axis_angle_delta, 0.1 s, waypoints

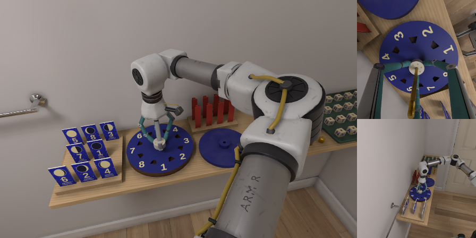R 650 -307 42, 8 1 -100, -43 90 -3, 37, tips 0 -24 199, 22 13 199, -22 13 199. Base. Camera 101 -262 592, 75 -17 -64, -27 -96 -7

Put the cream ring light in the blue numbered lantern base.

position: 0.0 0.0 -0.1; gripper: 4.2; thumb: 0.0 -0.2 0.0; index: 0.2 0.2 0.0; middle: -0.2 0.1 0.0
base: 0.0 0.0 0.0
